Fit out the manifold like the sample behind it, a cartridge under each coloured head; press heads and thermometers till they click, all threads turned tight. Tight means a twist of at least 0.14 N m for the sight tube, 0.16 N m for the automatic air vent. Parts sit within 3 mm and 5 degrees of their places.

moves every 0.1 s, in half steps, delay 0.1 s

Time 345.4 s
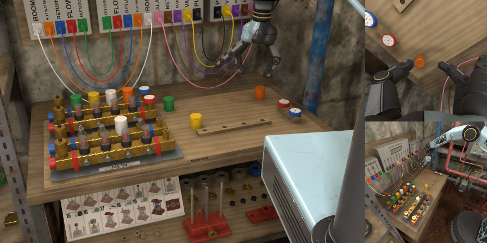C528 R559629572494600501408494538060t500457676i530623659m500541678r470625657e560505470

R520544514
R507528505
R500512500
hold
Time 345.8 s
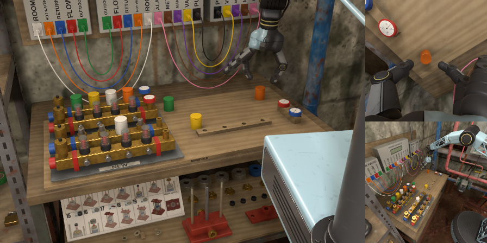C528 R565637577494600501408494538060t500457676i530622659m500541678r470625657e564513474

R500500500
hold
hold
R498508499501502498500t500503500i500502498m500497500
R498516499t500505500m500495500
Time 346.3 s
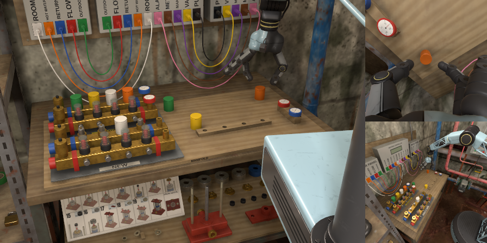C528 R565638577494600502408494538060t500457676i530622659m500541678r470625657e564513474

R498526499
R499532502t500505500m500495500e494522504
R500534500t500505500m500495500e494522504
R498530499t500505500m500495500e496520505
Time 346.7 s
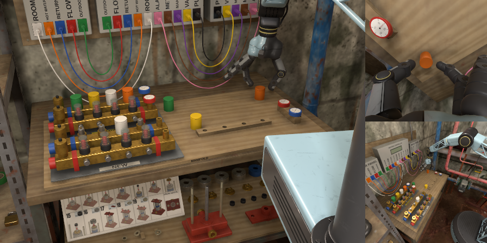C528 R564644577495600502408495539050t500462676i530621660m500535678r470625657e563517475

R500518500t500505500m500495500
R500512500t500505500m500495500
Rt500505500m500495500
Rt500505500m500495500
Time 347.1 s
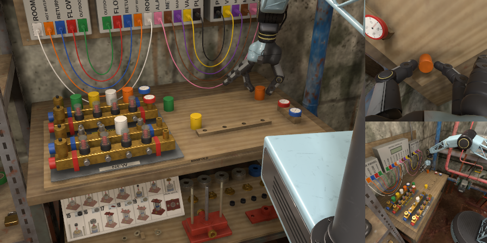C528 R564648577495600502408495539038t500467676i530621660m500529678r470625657e563520476

Rt500505500m500495500
Rt500505500m500495500
Rt500512496i500502499m500481493r500497503
Rt500524490i500498501m500463482r500493506
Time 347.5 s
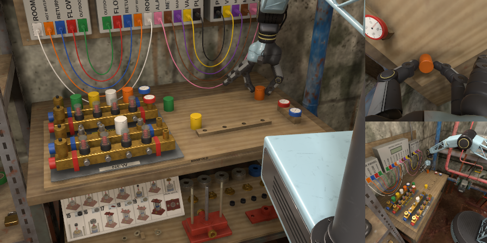C528 R564648577495600502408495539032t500471676i530621660m500526679r470625657e563520476

Rt500534483i500494505m500450470r500493506
Rt500533484i500492506m500451472r500492506
Rt500533485i500492506m500450472r500492506
Ri500492506r500492506
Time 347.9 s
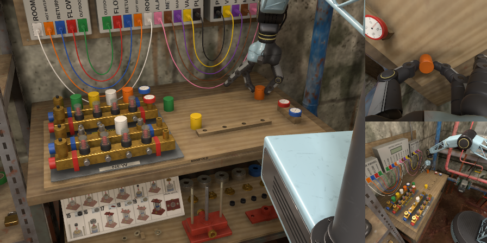C528 R564648577495600502408495539028t500473675i530615665m500525677r470616664e562520476

Ri500492505r500492505
R497492497i500492505m500450471r500492505
R487480490i500494504r500492505
R465452475i500493504r500492505
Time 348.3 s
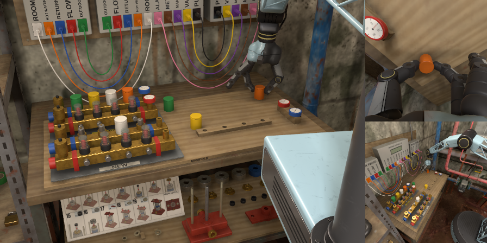C528 R564647576495600502408495539028t500473675i530606671m500525677r470607670e562519476

R444426456
R421410439i500497501
R402412427i500498501
R390432420i500497501e430416432
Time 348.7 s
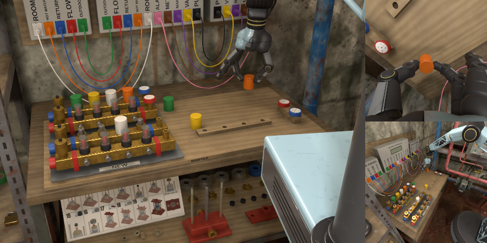C528 R549631566495600503408494539028t500473675i530600674m500525677r470600675e555503468

R389456417e430434433
R389480417e436452440
R391494418i500497501e441464442
R389498417e440472444
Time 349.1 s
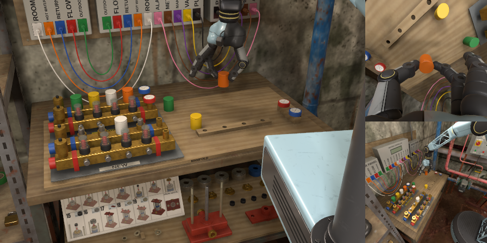C528 R525623548495600503408495539028t500473675i530597675m500525677r470600675e541488453

R389500417e442476445
R391500418e444480446
R391500418e444484446
R389498417e445486444
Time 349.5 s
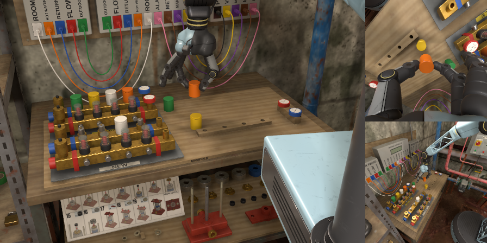C528 R501623529495600502408495539028t500473675i530595676m500525677r470600675e528482441

R391498418e447490444
R392500420e449494445
R397502423e452498447
R413500433e460500454
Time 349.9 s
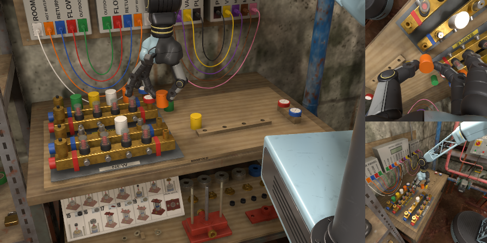C528 R477623511496600502408495539028t500473675i530595676m500525677r470600675e516480429

R434500450
R460508471
R482514486
R493510495
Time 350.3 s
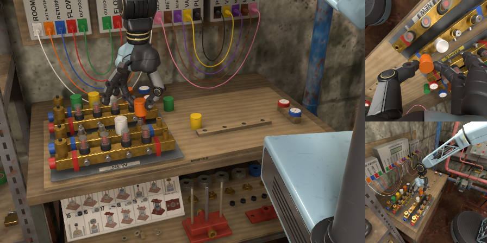C528 R465624502496600502408495539028t500473675i530595676m500525677r470600675e509481421

hold
hold
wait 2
R500500500
R502504501501500503500
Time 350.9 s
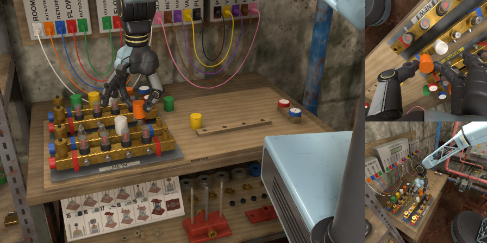C528 R464625501495600502408495539028t500473675i530595676m500525677r470600675e508481421

R501508503
R501508503
R500508500
R500510500
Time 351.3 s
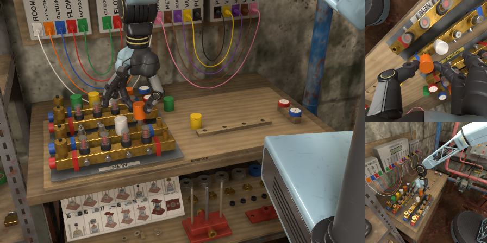C528 R464626502494600502408494539028t500473675i530595676m500525677r470600675e509482422

R502510501
R502510501
R501510498
R501510498
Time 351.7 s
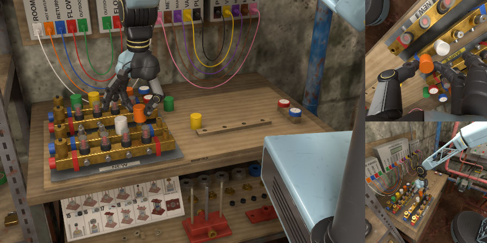C528 R464629502494600502408494539028t500473675i530595676m500525677r470600675e508483423

R500510500
R500510500
R500510500
R502508501
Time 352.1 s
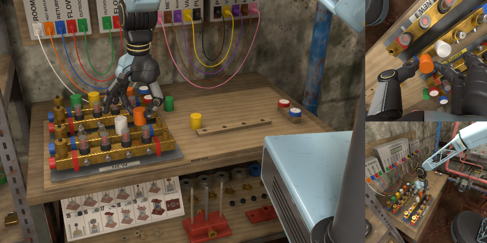C528 R464631502494600502408494539028t500473675i530595676m500525677r470600675e508484424

R502508501
R500510500
R500510500
R500512500
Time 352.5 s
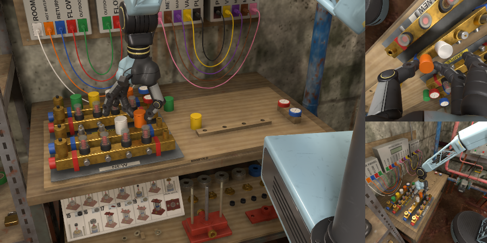C528 R464633502494600502408494539028t500474675i530595676m500525677r470600675e507485424

R500516500
R500518500
R500518500
R501518498
